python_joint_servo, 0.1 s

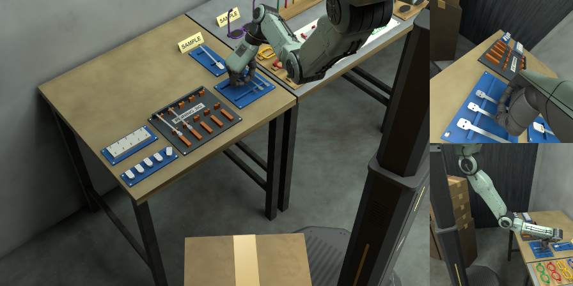R joints 36 27 60 32 -96 -105, 546 -222 7, -2 -6 -100, 34 94 -6, 0, tips 23 46 128, 25 64 130, 8 52 80, -13 49 71. Torso joints 741. Base. Camera -288 944 1324, 43 -50 -75, -80 -60 -5
arm.servo_j([0.636, 0.465, 1.050, 0.559, -1.676, -1.841])
arm.gripper.move(0.000)
arm.move_thumb(0.023, 0.046, 0.128)
arm.move_index(0.025, 0.064, 0.130)
arm.move_middle(0.008, 0.052, 0.080)
arm.move_ring(-0.013, 0.049, 0.071)
torso.move(0.741)
base.move(0.000, 0.000, 0.000)

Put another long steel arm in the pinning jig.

arm.servo_j([0.619, 0.449, 1.123, 0.565, -1.715, -1.796])
arm.move_thumb(0.023, 0.049, 0.127)
arm.move_index(0.025, 0.062, 0.130)
arm.move_middle(0.008, 0.053, 0.078)
arm.move_ring(-0.013, 0.050, 0.069)
